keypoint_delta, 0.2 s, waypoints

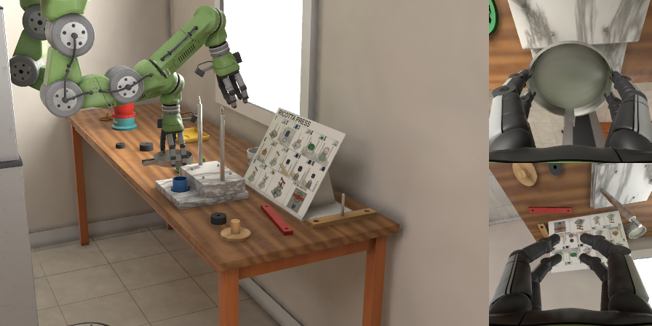R -23 406 1946, 31 94 15, -33 -4 94, 29, tips 18 -23 146, 18 22 147, -18 22 146, -18 -23 147. L -241 638 2125, 1 100 2, 36 2 -93, 120, tips 19 68 148, 18 -68 147, -18 -68 147, -18 67 147. Base. Camera 1540, 0 30 95, 100 0 0

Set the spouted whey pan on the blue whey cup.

R500500500502501496499500504t500500499i500500500m500500500r500500500 L519505494501498514495503478t499474504i501537504m501541503r501460503 B500500500
